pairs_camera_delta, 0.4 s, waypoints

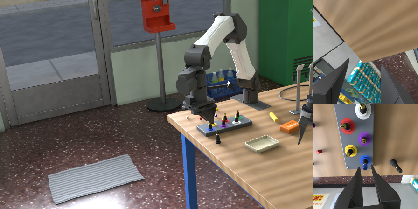R 195 54 1545, 8 92 38, 52 29 -80, 25. L 432 119 1154, -37 90 23, 84 43 -34, 75. Camera 700, -9 -92 -37

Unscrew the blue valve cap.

R: position x=+5 y=+2 z=+3 rotation rx=+5.5 ry=+47.7 rz=+19.2 | L: position x=+0 y=+0 z=+0
